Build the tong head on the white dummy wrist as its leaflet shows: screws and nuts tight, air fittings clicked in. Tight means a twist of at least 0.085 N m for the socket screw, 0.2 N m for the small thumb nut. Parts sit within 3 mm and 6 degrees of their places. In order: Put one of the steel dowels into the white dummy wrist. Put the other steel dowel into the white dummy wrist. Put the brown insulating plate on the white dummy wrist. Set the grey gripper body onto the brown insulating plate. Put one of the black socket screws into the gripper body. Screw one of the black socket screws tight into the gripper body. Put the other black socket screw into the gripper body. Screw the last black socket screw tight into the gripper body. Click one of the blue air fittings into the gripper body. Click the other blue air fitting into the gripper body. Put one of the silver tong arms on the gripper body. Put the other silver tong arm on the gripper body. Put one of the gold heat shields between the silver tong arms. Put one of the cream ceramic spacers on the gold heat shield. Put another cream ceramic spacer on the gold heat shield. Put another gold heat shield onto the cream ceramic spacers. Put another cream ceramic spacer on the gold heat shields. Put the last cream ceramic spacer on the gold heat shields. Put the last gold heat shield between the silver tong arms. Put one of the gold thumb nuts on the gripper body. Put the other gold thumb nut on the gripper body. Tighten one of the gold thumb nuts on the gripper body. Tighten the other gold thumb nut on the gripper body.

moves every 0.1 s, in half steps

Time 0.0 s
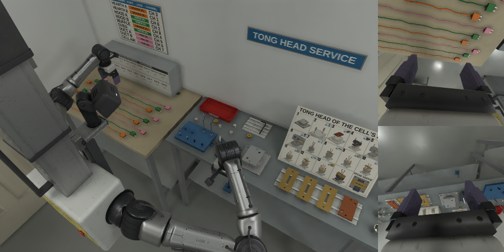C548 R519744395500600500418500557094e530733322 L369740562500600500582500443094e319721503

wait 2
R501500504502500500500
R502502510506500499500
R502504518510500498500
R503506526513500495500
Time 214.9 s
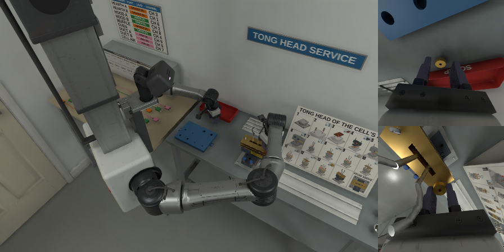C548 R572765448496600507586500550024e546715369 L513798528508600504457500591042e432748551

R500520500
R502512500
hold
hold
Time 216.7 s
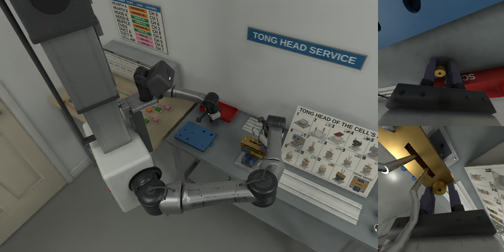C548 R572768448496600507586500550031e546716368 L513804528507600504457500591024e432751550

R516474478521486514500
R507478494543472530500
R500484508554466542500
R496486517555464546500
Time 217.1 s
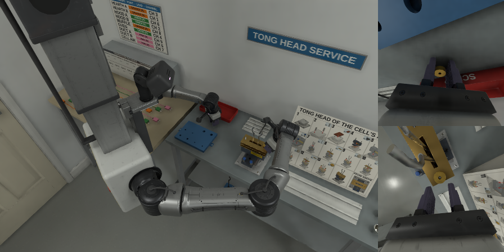C548 R574763445480595524579501561031e546721361 L513804528508600504457500591024e432751550

R494486520551464548500
R494488518545466548507 L500496502
R495496513533474538500 L500480502
R495502507522482528500 L502464500
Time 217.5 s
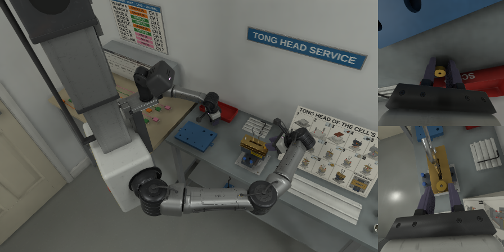C548 R573760449441568544560500580031e546731367 L513803528507600504457500591024e432750550

R497502505511490514500 L505458493500502500500
R498502502503496505500 L505464487500504500500
L506478489
hold
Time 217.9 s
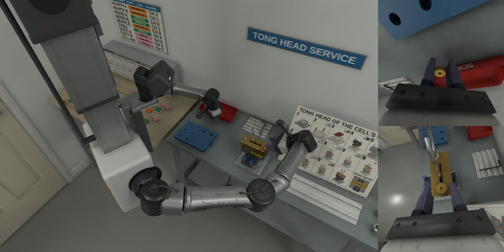C548 R573760449435561545557500582038e546733370 L514796526508600504459500591024e433747550

hold
hold
hold
hold
L509482486500504500500
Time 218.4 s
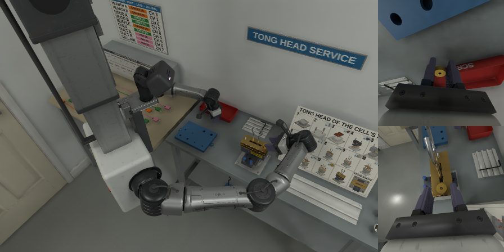C548 R573760449435562545557500582038e546733370 L514796526508600504459500591024e433747550

L518464468500508500500
L531446442500516500500
L539438426500520500500
L546434417500524500500e565466470
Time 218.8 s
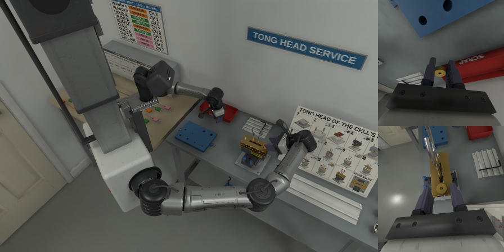C548 R573760449435562545557500582038e546733370 L519788518508600503466500594024e441744547

L545438415500528500500
L547442412500530500500
L548444410498530500500
L548444410500528498500
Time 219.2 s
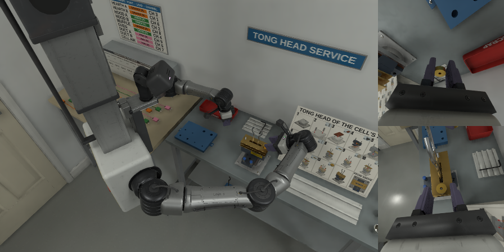C548 R573760449435562545557500582038e546733370 L529774498508600501488500599024e456737539

L548446408500528498500
L549450406500528498500
L550456408500526500500
L547466412500520500500
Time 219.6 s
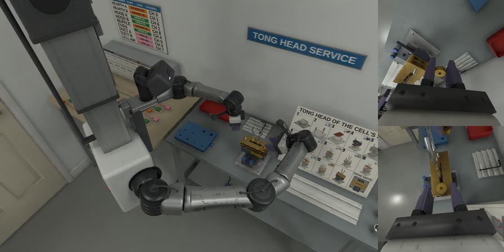C548 R573760449435562545557500582038e546733370 L538765481509600499505500600024e469731526

L541476422500516500500
L529498445500510500500
L518510468500506498500
L507514486
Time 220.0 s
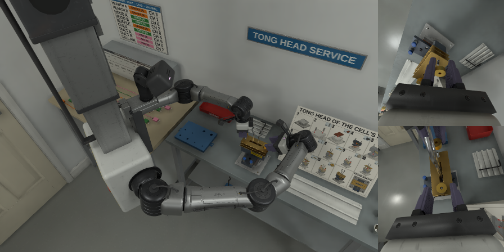C548 R573760449435562545557500582038e546733370 L546762467508600499515500599024e477729515

hold
L500500500500500500500
hold
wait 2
L500504500
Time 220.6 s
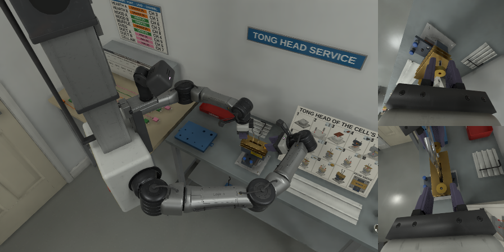C548 R573760449435562545557500582038e546733370 L546763466509600498516500599024e477729515

L500510500
L500518500
L500520500
L500520500
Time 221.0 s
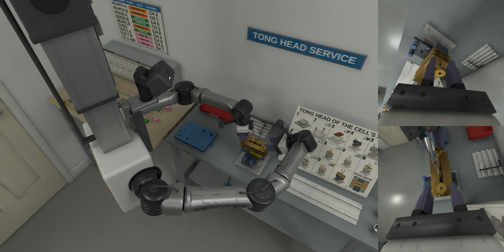C548 R573760449435562545557500582038e546733370 L546766466509600498516500599024e477731515

L500516500
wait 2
L502504500500500500514
L502504500500500500507
hold
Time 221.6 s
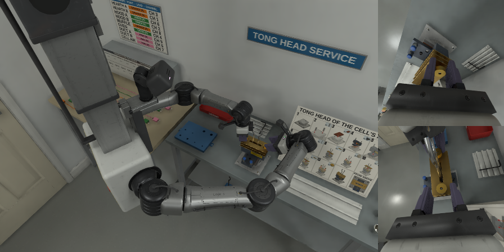C548 R573760449435562545557500582038e546733370 L546767466509600498516500599024e476732514

hold
hold
hold
L500498500500500498500
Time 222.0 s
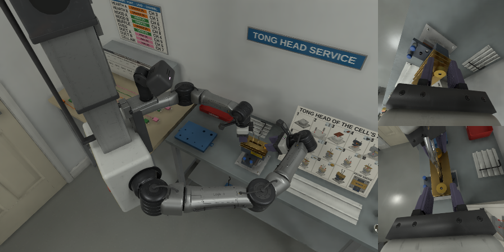C548 R573760449435562545557500582038e546733370 L546768466509600498516500599031e476732514

L504496499499500486500
L508496500496500472500
L510496498494502462500
L510494498492502461500
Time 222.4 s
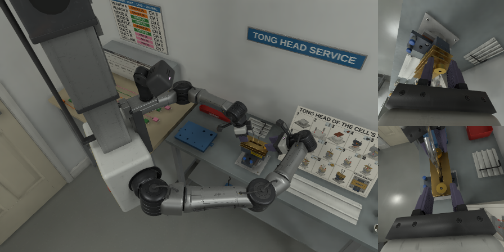C548 R573760449435562545557500582038e546733370 L548767466528596496517500599031e473734519

L509494496492508463500
L509494496492516463500
L509494496490526463500
L507496496488530464500
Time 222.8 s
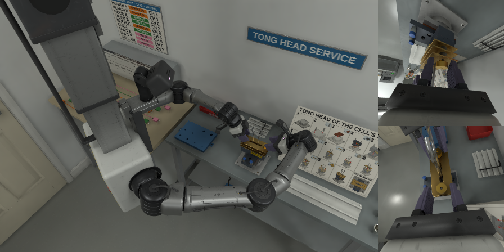C548 R573760449435562545557500582038e546733370 L550766465551585484530500595031e467738526

L507496496486534464500
L505496495484534465500
L507496496482534465500
L506496499483532469500
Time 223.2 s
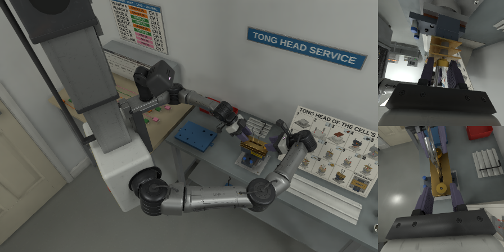C548 R573760449435562545557500582038e546733370 L551765464563567462552500586031e460746532

L504498501488520480500
hold
hold
hold
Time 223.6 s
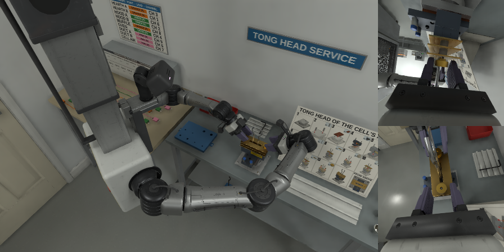C548 R573760449435562545557500582038e546733370 L552765464565562455557500582031e457749533

R487510507 L500502498500500500496
R477520515500500500489
R473524518 L500502498
R477520515 L502502498500500500506
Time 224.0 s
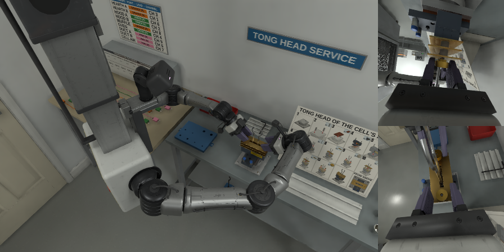C548 R569763452435562545557500582038e545735370 L552765464565562455557500582027e457749533

R476512511 L515500495
R477504507 L521500493
R498498492 L503498505
R521498481 L479500519
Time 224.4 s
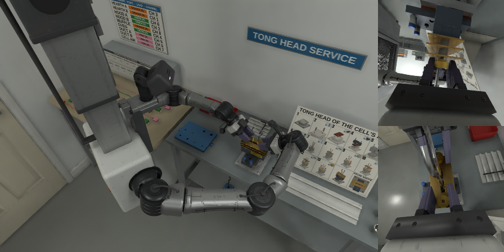C548 R567765453435562545557500582028e545736368 L553765464565562455557500582028e459749532

R526500486 L470500515
R516500501 L484500501
R491500516 L508500480
R474498524 L529500475
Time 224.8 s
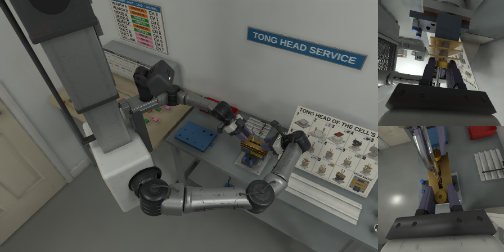C548 R569765453435562545557500582028e545736370 L551765464565562456556500583028e457750534

R472498514 L529500482
R484498499 L516500501
R508500480 L490500519
R527500474 L471500525
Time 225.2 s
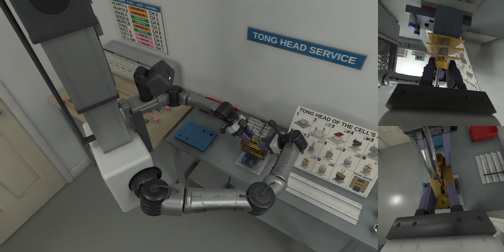C548 R566765453435562545557500582028e545736369 L553765464565562455557500582028e459749532

R531502483 L469500517
R518502500 L484500499
R492500518e501492512 L510500479
R471498525 L529498473
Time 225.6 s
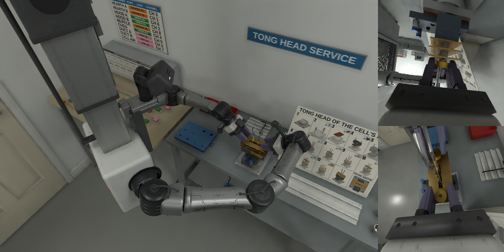C548 R569765453435562544557501582028e545735370 L551765464565562456556500583028e457750533

R469498517 L529498482
R485500497 L516498501
R510500481 L492500518
R529500473 L471500525
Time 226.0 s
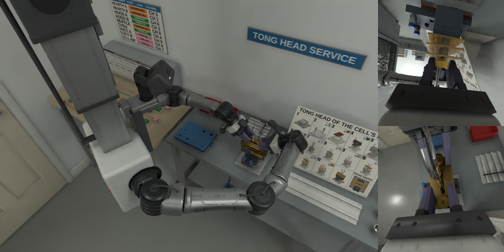C548 R567765453435562545557500582028e545736369 L553765463565562455557500582028e459749531

R529500484 L471500516
R516500501 L484500499
R492500518 L510500481
R472500524 L527500474
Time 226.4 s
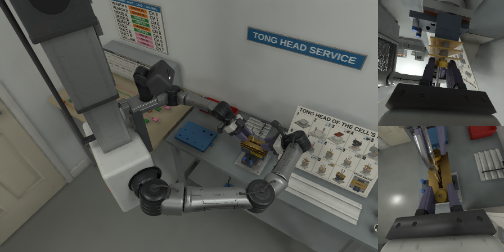C548 R568765453435562544557501582028e545735370 L552765463565562456556500583028e457750533

R468500515 L529500482
R482500500 L515500501
R508500480 L490500519e487490517
R529502475 L471500525e473494528
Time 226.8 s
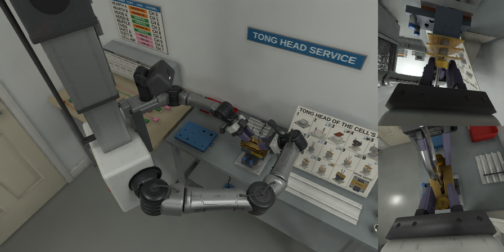C548 R567765453435562545557500582028e545736369 L553765464565562455557500582028e459749532

R531502481 L471500516
R516500501 L485500499
R491500516 L510500479
R472500524 L529500473
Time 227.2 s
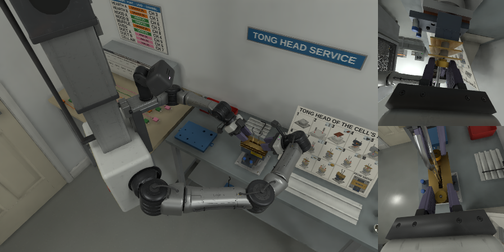C548 R568765453435562544557500582028e545735370 L552765463565562456556500583028e457749534

R470500515 L529500482
R483498497 L515500501
R508500482 L490500519
R528500476 L471500525
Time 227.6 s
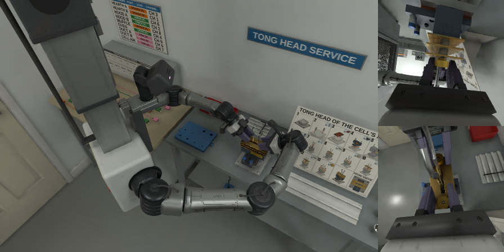C548 R567765453435562545557500582028e545736368 L553765464565561455557500582028e459749532

R529500484 L471500516
R518500498 L484500501
R501500506 L502500491
R489500504 L512500491
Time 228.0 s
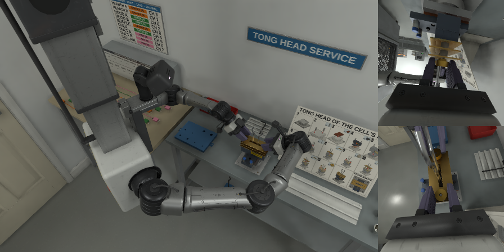C548 R569765452435562545557500582027e545735370 L550765465565562456556500583028e456749534

R489500504 L511500494
hold
hold
hold
hold
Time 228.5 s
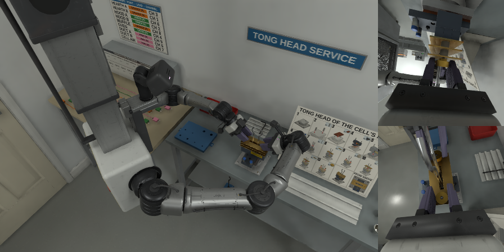C548 R568765453435562545557500582027e545736370 L552765464565562455557500582027e457749533

R486498503 L514500497
R478498505 L522500495
R497500495 L503500505
R521500481 L479500519
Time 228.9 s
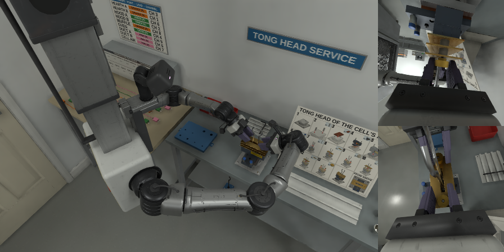C548 R567765453435562545557500582028e545736368 L553765464565561455557500582028e458749532

R526502486 L471500516
R516502501 L484500501
R492500518 L510500479
R472498524 L529500473
